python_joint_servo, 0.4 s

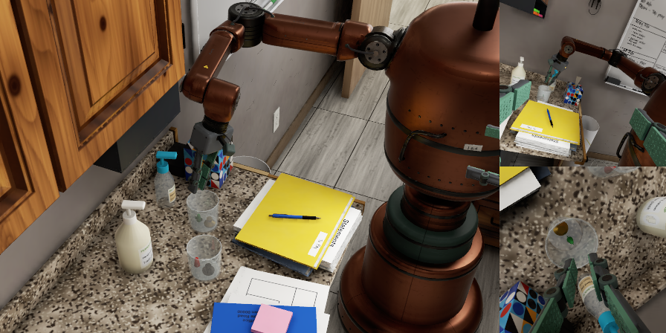R joints 22 93 -15 94 -100 80 -60, 523 -580 134, 19 -20 -96, 92 -30 25, 20. L joints 37 32 2 112 -64 79 -35, 443 63 397, -12 -99 -7, -99 11 8, 138. Torso joints 314. Camera 1582 31 1192, -71 -31 -63, -41 91 1
right.servo_j([0.379, 1.627, -0.264, 1.649, -1.750, 1.396, -1.040])
right.gripper.move(0.020)
left.servo_j([0.652, 0.555, 0.038, 1.955, -1.112, 1.383, -0.616])
left.gripper.move(0.138)
torso.move(0.314)

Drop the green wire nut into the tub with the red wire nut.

right.servo_j([0.591, 1.494, -0.411, 1.541, -1.836, 1.592, -1.377])
left.servo_j([0.652, 0.554, 0.037, 1.955, -1.112, 1.383, -0.616])
